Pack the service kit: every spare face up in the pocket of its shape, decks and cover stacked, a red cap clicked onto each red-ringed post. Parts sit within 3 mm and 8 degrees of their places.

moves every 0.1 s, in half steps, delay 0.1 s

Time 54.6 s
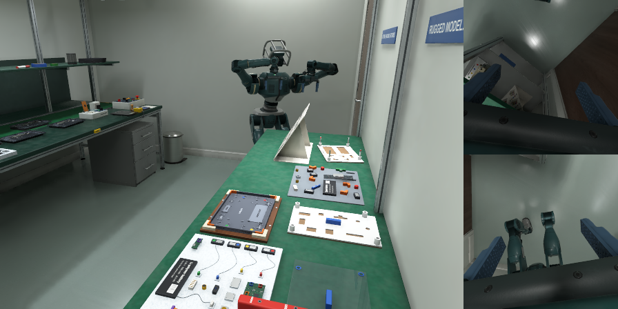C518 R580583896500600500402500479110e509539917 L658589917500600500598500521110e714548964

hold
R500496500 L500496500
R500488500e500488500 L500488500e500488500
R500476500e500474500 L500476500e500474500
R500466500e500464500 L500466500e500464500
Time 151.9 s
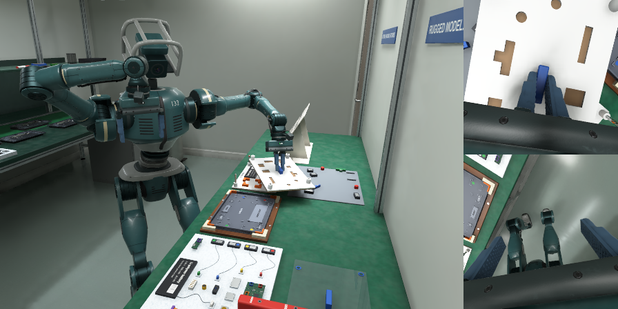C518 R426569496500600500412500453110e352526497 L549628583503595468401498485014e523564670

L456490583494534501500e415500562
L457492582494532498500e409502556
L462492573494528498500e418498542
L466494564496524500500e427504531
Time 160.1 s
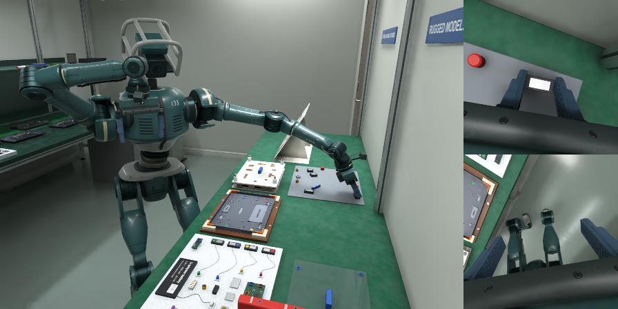C518 R426569496500600500412500453110e352526497 L632646563549587491482500402040e544579607

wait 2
L496482502500502500500
L490464508502506501500e506466535
L467466529504516505500e509464570
L440482549506530509500e501470608
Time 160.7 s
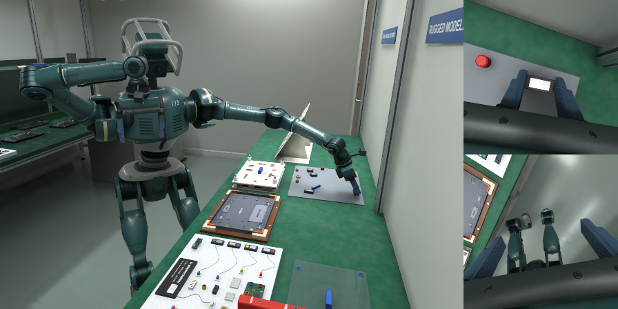C518 R426569496500600500412500453110e352526497 L630642564548587490479501402040e545576610

L419492569507542512500
L404492578508550513500
L396492583508556513500
L395492585506558513500
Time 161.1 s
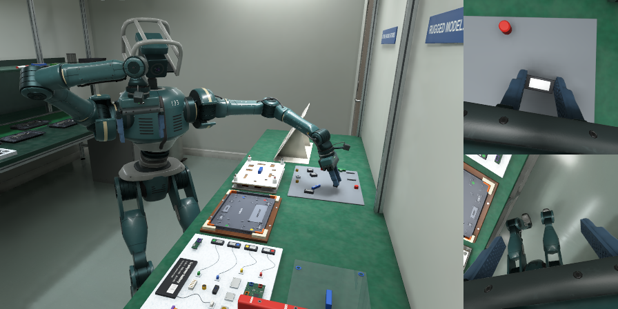C518 R426569496500600500412500453110e352526497 L611640580536591482448504415040e542569637

L396492587502562511500e443482613
L394492586501566510500e433488607
L392492585499566509500e427494594
L394492586495566508500e421496585
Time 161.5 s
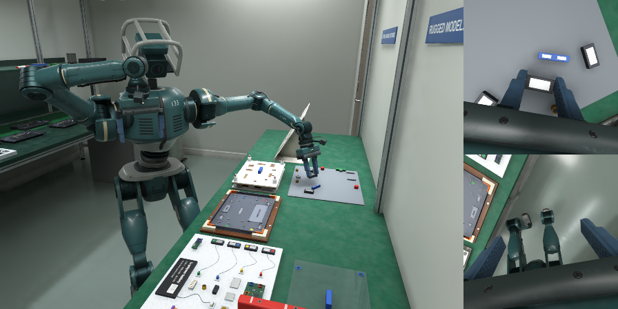C518 R426569496500600500412500453110e352526497 L587639598518594471415500448040e529566663

L397492586492562505500e414496578
L397492586489558502500e406502572
L397492586489552502500e398508565
L399492587488548500500e394508553
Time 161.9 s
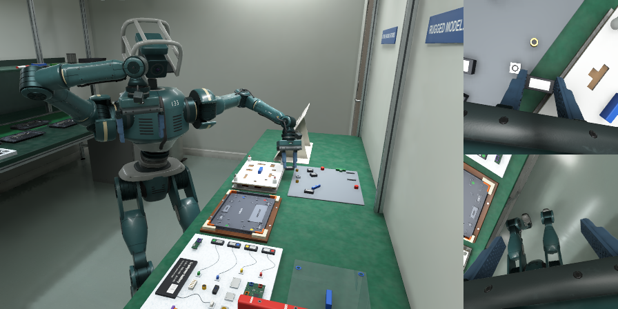C518 R426569496500600500412500453110e352526497 L564637616500592460401496490040e510565680

L402494585488542500500e395506544
L408494579490534501500e402504534
Re500502500 L422496566491528499500e420484520
L437496552493522500500e455436507
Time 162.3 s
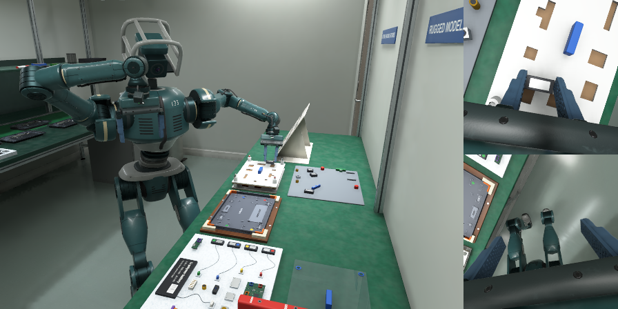C518 R426569496500600500412500453110e352526497 L543636633489588453402498519040e487567690

L457504537494514501500e489414495
L479516522497506501500e504448493
L493518510e510484495
L498510503500502500500e503498499
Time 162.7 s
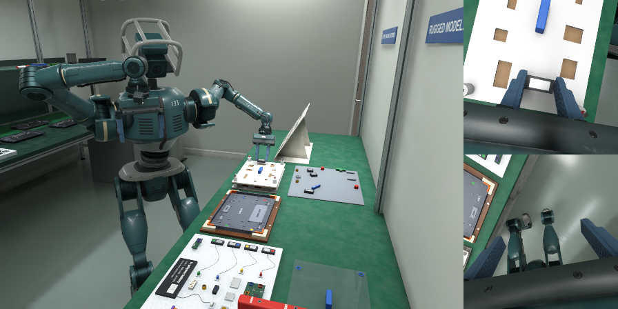C518 R426569496500600500412500453110e352526497 L535638640486586451404499527040e482554690

hold
hold
hold
L503502499e503494499
L503506499e509490497
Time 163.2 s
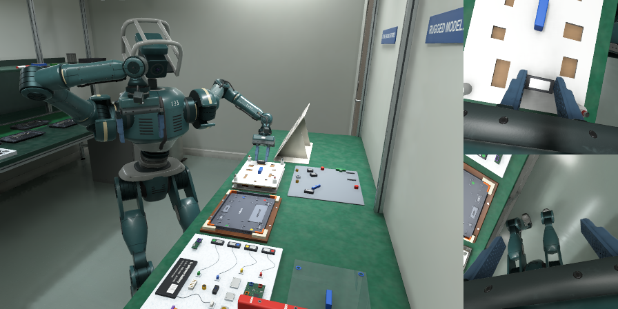C518 R426569496500600500412500453110e352526497 L535639640485586451404500528040e482554690

L503510499e512490496
L501510498498498499500e507490497
L500510500e507490497
L499510502e513490494
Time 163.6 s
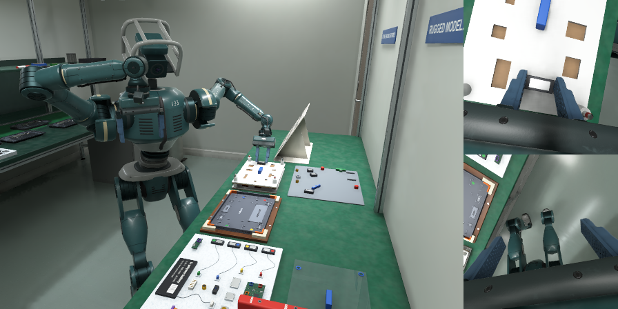C518 R426569496500600500412500453110e352526497 L535640640486586451404500527040e484552690

L500506500e509494497
Le500500500
hold
hold
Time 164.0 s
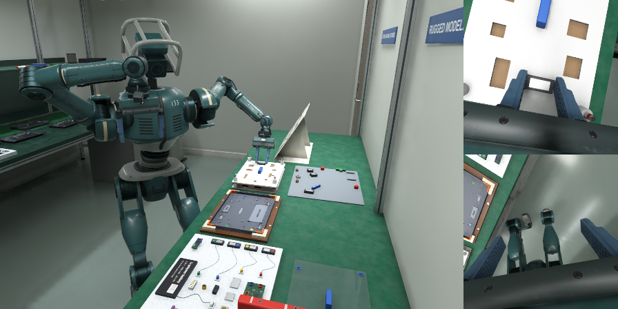C518 R426569496500600500412500453110e352526497 L535641640487586451404501527040e486551689

L500502500502500501510
hold
hold
hold
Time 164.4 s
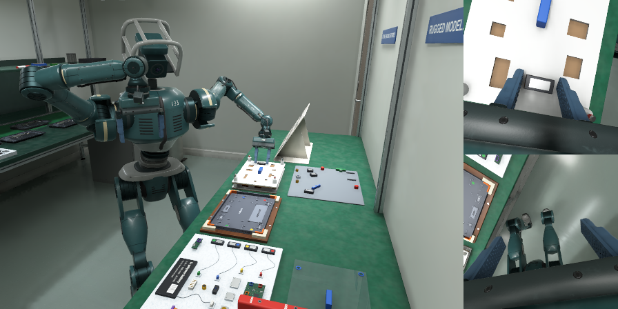C518 R426569496500600500412500453110e352526497 L535642640486586451404500527050e486551689

L500496500
L503480499e500480496
L511464498503500499500e508460488
L539452494513494499500e530448476
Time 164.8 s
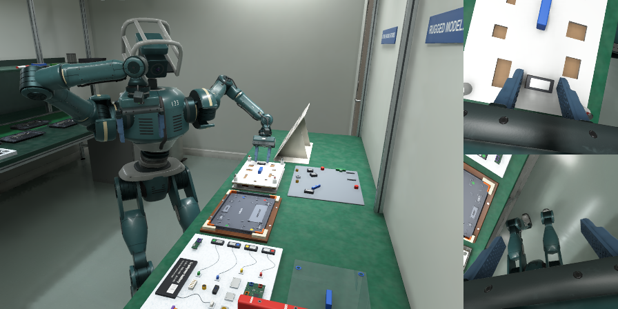C518 R426569496500600500412500453110e352526497 L536639640486586452404500527050e486549688

L572448492524490499476e549448468
L600456489533486497500e574454455
L616466487537482495500
L623482487540480493500
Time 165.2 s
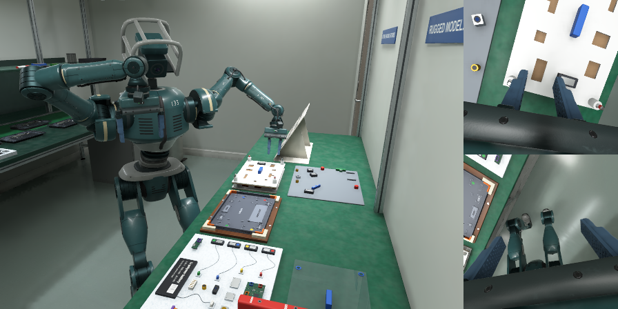C518 R426569496500600500412500453110e352526497 L553628638491595469402497518034e497538681

L622500488540480490500
L602528490533482490500
L577552495524486492500
L540566500512494496500
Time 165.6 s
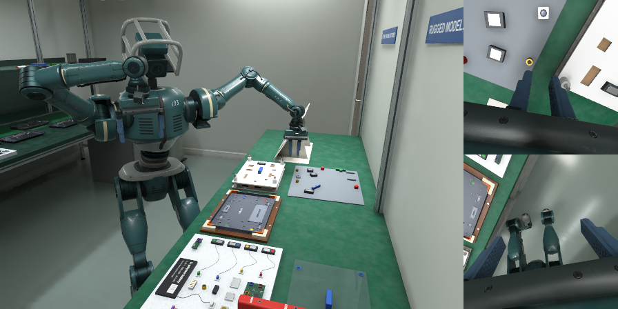C518 R426569496500600500412500453110e352526497 L577630636498600495400499504026e518537667

L513570501504498498500
L501554503
L499536502
L500518500
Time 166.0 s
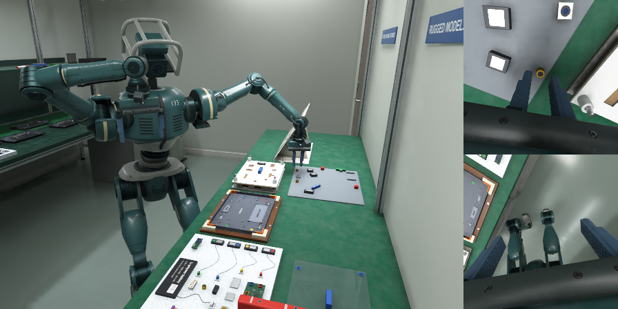C518 R426569496500600500412500453110e352526497 L581643636500600499400500502026e526544662

hold
L499500502
hold
hold
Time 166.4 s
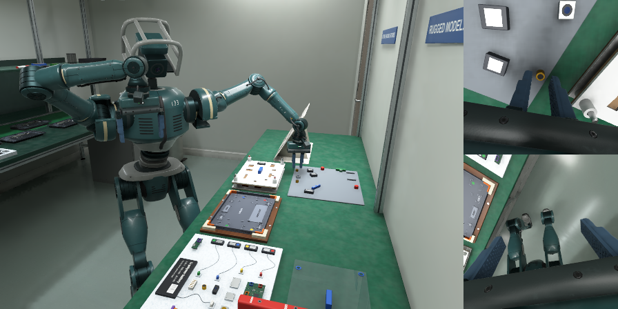C518 R426569496500600500412500453110e352526497 L581644636500600499400500502026e526545662

hold
L500504500501500498500
L503508499
L500512500
L500512500
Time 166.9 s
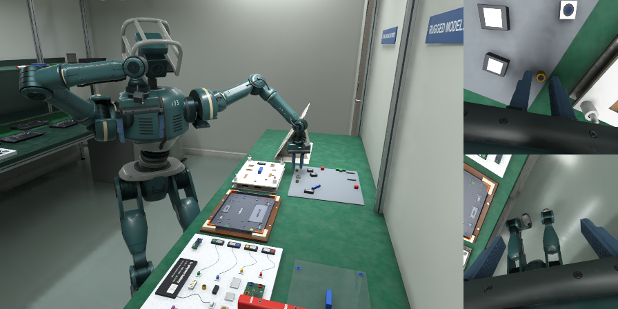C518 R426569496500600500412500453110e352526497 L581646636501600499400501502026e527545661

L500512500
L500510500
hold
L500502500
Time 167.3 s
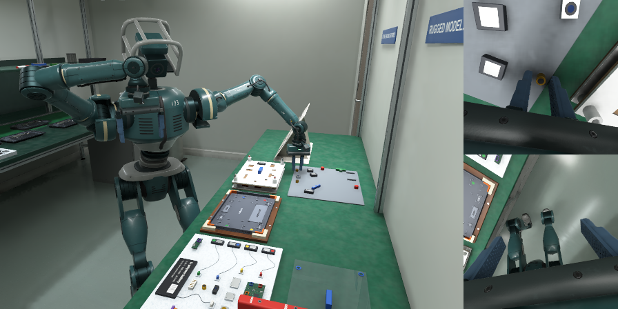C518 R426569496500600500412500453110e352526497 L581648636501600499400501502026e528546661

L500500500500500500474
hold
L500500500
hold
hold
